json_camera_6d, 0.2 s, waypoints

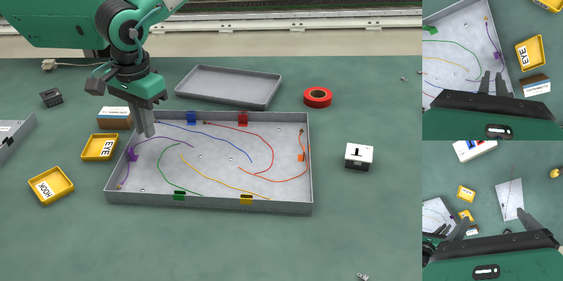R -426 -112 643, 8 78 62, -96 -9 25, 110. L -129 -23 761, 8 79 61, -78 -33 53, 14. Camera 490, -8 -79 -61
{"right": {"position": [-0.426, -0.112, 0.643], "rotation": [-0.250, 0.614, -0.748, -0.965, -0.092, 0.247], "gripper": 0.110}, "left": {"position": [-0.129, -0.023, 0.761], "rotation": [-0.619, 0.517, -0.591, -0.781, -0.330, 0.530], "gripper": 0.014}}

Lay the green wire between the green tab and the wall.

{"right": {"position": [-0.426, -0.112, 0.644], "rotation": [-0.250, 0.613, -0.749, -0.965, -0.091, 0.248], "gripper": 0.110}, "left": {"position": [-0.114, -0.003, 0.733], "rotation": [-0.227, 0.610, -0.759, -0.970, -0.076, 0.229], "gripper": 0.014}}
